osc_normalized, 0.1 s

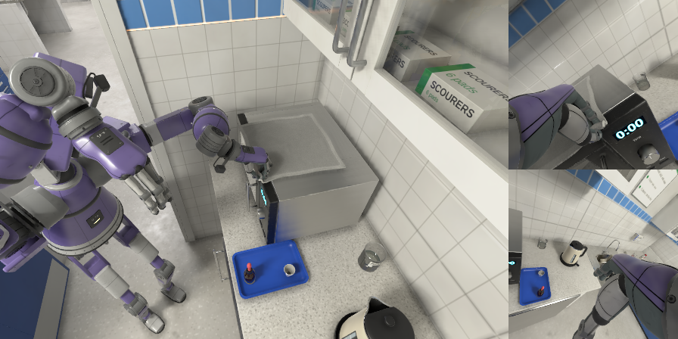R 419 18 1457, 0 0 -100, 100 0 0, 96, tips 15 -12 123, 21 106 124, 4 106 125, -13 107 122. L 491 366 1192, 16 15 -98, -70 -68 -22, 7, tips 15 -36 125, 21 -57 126, 4 -58 125, -12 -53 122. Camera 774 -155 1857, -35 59 -73, 86 51 0

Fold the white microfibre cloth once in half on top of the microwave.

[0.000, 0.000, 0.000, 0.000, 0.000, 0.000, -1.00, 0.000, 0.000, 0.000, 0.000, 0.000, 0.000, 0.000, 0.000, 0.000, 0.000, 0.000, 0.000, 0.001, 0.002, 0.008, 0.000, 0.000, 0.000, 1.00, 0.000, -0.012, -0.006, 0.000, 0.009, -0.006, 0.000, 0.008, 0.000, 0.000, 0.011, 0.005]
